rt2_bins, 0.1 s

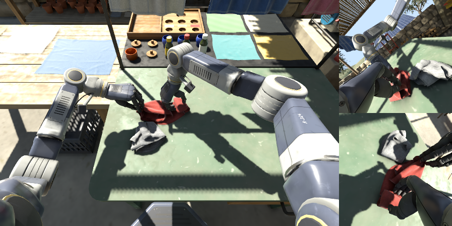R 551 -38 830, 15 -45 -88, -29 83 -47, 36, tips 15 21 124, 21 72 125, 4 72 125, -13 73 121, -27 75 110. L 502 123 866, 0 -44 -90, 0 90 -44, 0, tips 12 -41 124, 22 -48 125, 9 -53 127, -13 -47 122, -27 -49 110. Base. Head 0 55. Camera 107 1 1401, 57 0 -82, 0 -100 0

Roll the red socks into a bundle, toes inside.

0 128 128 127 128 128 128 159 128 128 128 128 128 128 128 128 128 128 128 128 128 128 128 128 128 128 128 128 128 255 128 128 128 128 128 128 128 128 128 128 128 128 128 128 128 128 128 128 128 128
